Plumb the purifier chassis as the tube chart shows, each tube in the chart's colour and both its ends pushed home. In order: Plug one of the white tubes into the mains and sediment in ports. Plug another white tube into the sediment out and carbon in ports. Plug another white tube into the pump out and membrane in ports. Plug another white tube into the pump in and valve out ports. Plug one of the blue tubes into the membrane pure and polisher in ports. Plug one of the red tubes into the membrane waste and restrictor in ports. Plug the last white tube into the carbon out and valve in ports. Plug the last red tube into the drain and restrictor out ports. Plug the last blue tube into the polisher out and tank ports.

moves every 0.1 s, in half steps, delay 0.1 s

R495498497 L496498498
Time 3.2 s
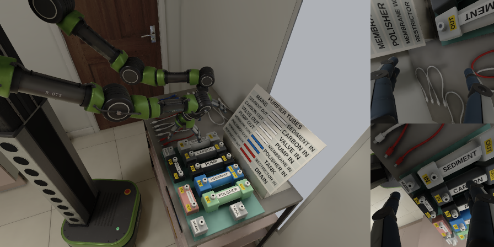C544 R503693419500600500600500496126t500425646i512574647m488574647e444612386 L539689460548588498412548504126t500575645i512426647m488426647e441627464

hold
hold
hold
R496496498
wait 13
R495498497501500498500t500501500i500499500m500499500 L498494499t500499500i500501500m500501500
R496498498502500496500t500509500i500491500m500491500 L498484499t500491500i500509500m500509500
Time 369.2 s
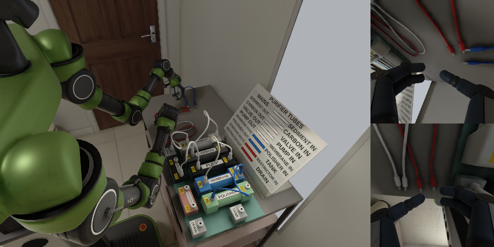C544 R476709437498600501552502415026t500478629i512521630m488521630e465675342 L499698506541579455536532588025t500522629i512480630m488480630e434673443

R491466507491490512500 L556454545
R476488488498494501500 L558448549
R469512473505498494500 L554448544
R470528465509502488500 L541456534
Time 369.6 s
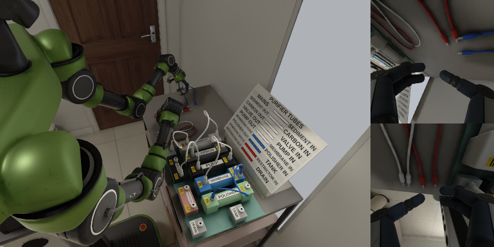C544 R475705438494600497555501417026t500478629i512521630m488521630e466674343 L508692514540579454536532588025t500522629i512480630m488480630e440664451

R477526467510502490500 L530468522
R487516477 L517480512
R493510488 L509490505
L504494502
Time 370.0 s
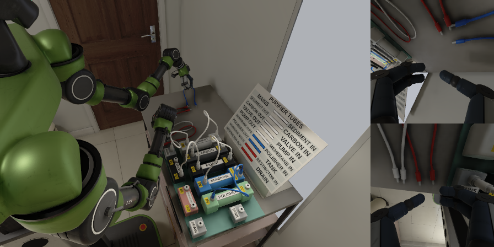C544 R472709434499600501555502416026t500478629i512521630m488521630e463678337 L512688518540579455536532588025t500522629i512480630m488480630e443660454

R498502497
hold
hold
hold
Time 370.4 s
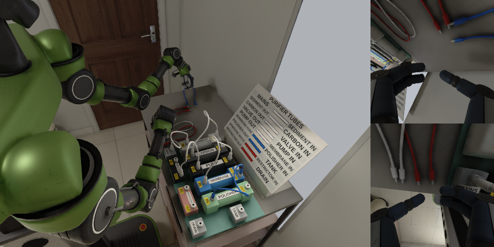C544 R471709433499600502555502416026t500478629i512521630m488521630e463679337 L513687518541579455536532588025t500522629i512480630m488480630e443659454

hold
R508514504t500503500i500496500m500496500
R516534511t500506498i500496499m500496499
R525558519499502498500t500503500i500497500m500497500
R529572521t500506497i500495498m500495498
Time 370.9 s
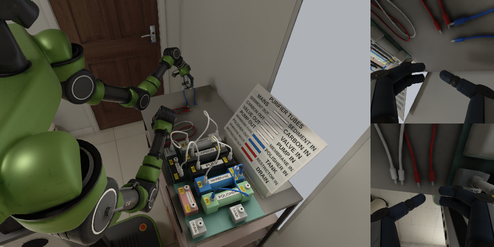C544 R473712434499600502555502416019t500482629i512518630m488518630e463678337 L513687518541579455536532588025t500522629i512480630m488480630e443659454

R526572518t500499501i500500501m500500501
R517564509
R508550504
R502538499
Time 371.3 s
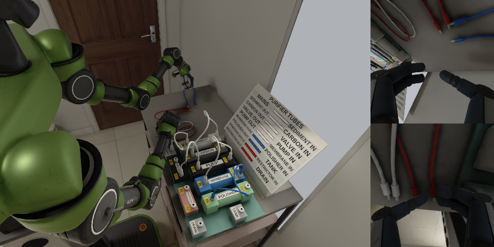C544 R477723438499600501554501416018t500482629i512517631m488517631e464677339 L513687518541579455536532588025t500522629i512480630m488480630e443659454

R499528496m500501500
hold
hold
Rm500502500
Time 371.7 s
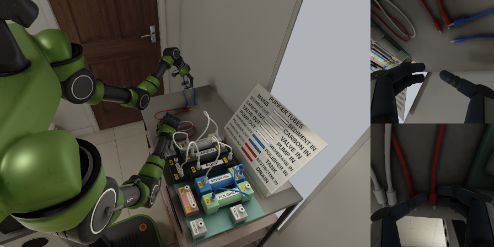C544 R476727438500600500554500416018t500482629i512518631m488516630e464677339 L513687518541579455536532588025t500522629i512480630m488480630e443659454

R501504492
Rm500503500
hold
Rt500503501i500496500m500497501
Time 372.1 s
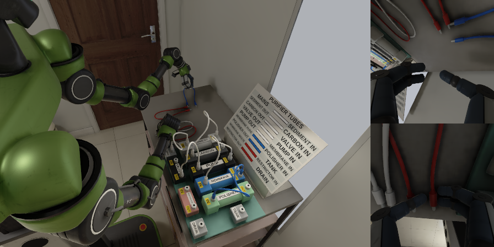C544 R477727438500600501554501416018t500482629i512518631m488516630e464677339 L513687518541579455536532588025t500522629i512480630m488480630e443659454

Rt500504501i500495500m500496501 L499498496
Rt500504500i500495499m500495500 L501500494
Rt500504501i500495500m500494500 L502500493
Rt500500501i500495500m500499500 L501502492
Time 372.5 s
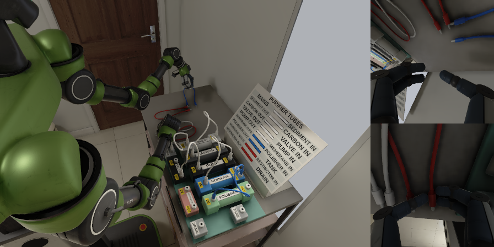C544 R477727438499600501554502416011t500485629i512513631m488513631e464677339 L513687518541579455536532588025t500522629i512480630m488480630e443660454

Ri500500499m500499499 L503502490
Rt500507495i500495496m500494496 L501502489
R498502497499500498500t500514490i500490493m500488493 L503502488
R497494500t500518487i500486492m500485491 L502504486
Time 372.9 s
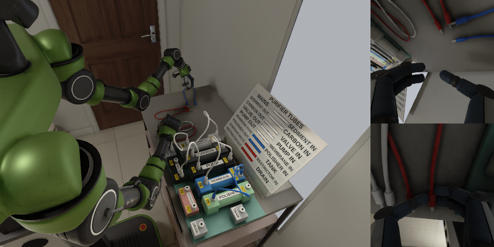C544 R477727438499600501554502416008t500487628i512511630m488511630e464677338 L513688517541579455536532588025t500522629i512480630m488480630e443660453

R496476501499500498500 L503504485
R497452502 L502506483
R497416500t500515490 L504506482
R500384500 L505506481
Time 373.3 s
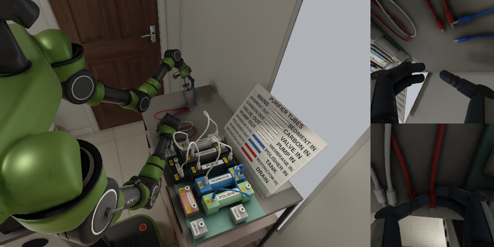C544 R477723438500600501554500416006t500489626i512511630m488512630e464677340 L514689515541579455536532588025t500522629i512480630m488480630e443662452

R509358508502492493500 L507506479
R522346518505482486500 L507506479
R535342529506470475500 L507508477
R541344534509464465500 L507508477
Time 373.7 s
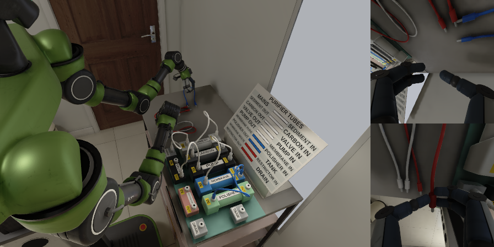C544 R479702440504600502558500419005t500489626i512511630m488512630e466672346 L515690512541579455536532588025t500522629i512480630m488480630e443664450

R543348532508458455500 L508508474
R541350529508456448500 L508508474
R541354526507454441500 L509508473
R542358528508454438500 L509508473
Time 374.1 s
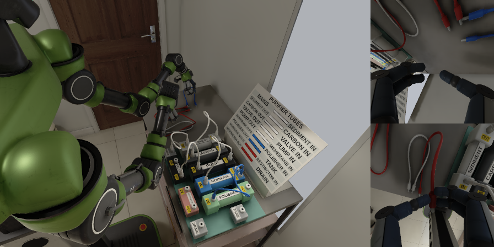C544 R486679446526596510573487433005t500489626i512511630m488512630e467664356 L517692509541579455536532588025t500522629i512480630m488480630e443666447

R545366531506452437500 L510508474
R549372533505450435500 L509508475
R552380538502450435500 L507508477
R558386541500448434500 L507508477
